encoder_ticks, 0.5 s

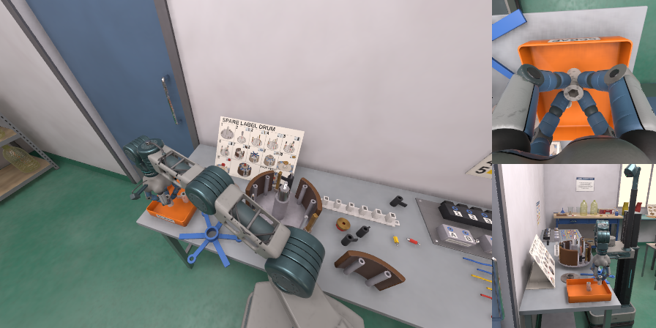R joints -42 -30 61 36 -3 84 36, 335 621 112, -1 -2 -100, 77 64 -2, 19, tips 0 -19 156, 20 0 156, 0 19 156, -21 0 157. Torso joints 586. Base. Camera 18 186 740, 68 20 -71, 28 -96 0
1565,1703,2744,2455,2016,3004,2455,19,0,-19,156,20,0,156,0,19,156,-21,0,157,586,0,0,2048

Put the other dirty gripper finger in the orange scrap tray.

1590,1669,2789,2488,2035,2920,2433,4,0,-9,151,0,-1,145,-1,1,146,1,-1,144,586,0,0,2048
